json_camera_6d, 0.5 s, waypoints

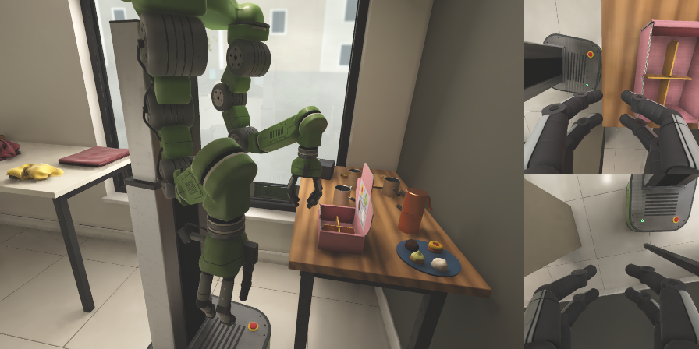R -61 229 477, -3 94 35, 34 -32 89, 37, tips 18 -27 147, 18 26 147, -18 26 147, -18 -26 147. L 132 86 857, -3 94 35, 98 9 -16, 23, tips 18 20 146, 18 -20 146, -18 -20 147, -18 20 147. Base. Camera 1308, 3 -93 -35
{"right": {"position": [-0.061, 0.229, 0.477], "rotation": [-0.942, -0.142, 0.305, 0.335, -0.322, 0.885], "gripper": 0.037, "thumb": [0.018, -0.027, 0.147], "index": [0.018, 0.026, 0.147], "middle": [-0.018, 0.026, 0.147], "ring": [-0.018, -0.026, 0.147]}, "left": {"position": [0.132, 0.086, 0.857], "rotation": [0.184, -0.336, 0.924, 0.982, 0.093, -0.162], "gripper": 0.023, "thumb": [0.018, 0.020, 0.146], "index": [0.018, -0.020, 0.146], "middle": [-0.018, -0.020, 0.147], "ring": [-0.018, 0.020, 0.147]}, "base": [0.000, 0.000, 0.000]}

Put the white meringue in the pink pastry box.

{"right": {"position": [-0.063, 0.232, 0.474], "rotation": [-0.942, -0.142, 0.305, 0.336, -0.326, 0.884], "gripper": 0.037, "thumb": [0.018, -0.027, 0.147], "index": [0.018, 0.027, 0.147], "middle": [-0.018, 0.027, 0.147], "ring": [-0.018, -0.027, 0.147]}, "left": {"position": [0.131, 0.086, 0.853], "rotation": [0.184, -0.340, 0.922, 0.982, 0.092, -0.163], "gripper": 0.023, "thumb": [0.018, 0.020, 0.146], "index": [0.018, -0.020, 0.146], "middle": [-0.018, -0.020, 0.147], "ring": [-0.018, 0.020, 0.147]}, "base": [-0.001, -0.052, 0.169]}
